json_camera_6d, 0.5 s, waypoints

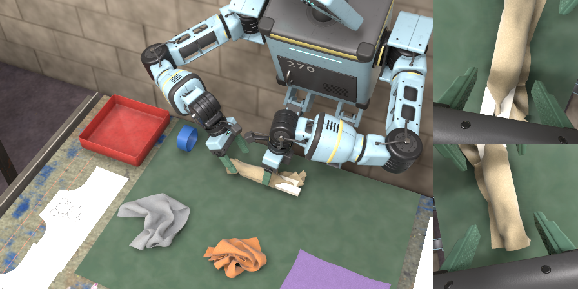R 66 44 1615, 48 72 50, -45 69 -56, 75. L 162 78 1582, -8 60 79, 44 -69 57, 75. Base. Camera 2158, -3 -66 -75
{"right": {"position": [0.066, 0.044, 1.615], "rotation": [0.751, -0.050, -0.658, -0.449, 0.692, -0.565], "gripper": 0.075}, "left": {"position": [0.162, 0.078, 1.582], "rotation": [-0.893, -0.399, 0.208, 0.442, -0.693, 0.570], "gripper": 0.075}, "base": [0.000, 0.000, 0.000]}

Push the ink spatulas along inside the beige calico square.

{"right": {"position": [0.032, 0.004, 1.593], "rotation": [0.751, -0.049, -0.658, -0.449, 0.693, -0.564], "gripper": 0.075}, "left": {"position": [0.221, 0.068, 1.526], "rotation": [-0.885, -0.440, 0.152, 0.442, -0.692, 0.570], "gripper": 0.075}, "base": [0.000, 0.000, 0.000]}
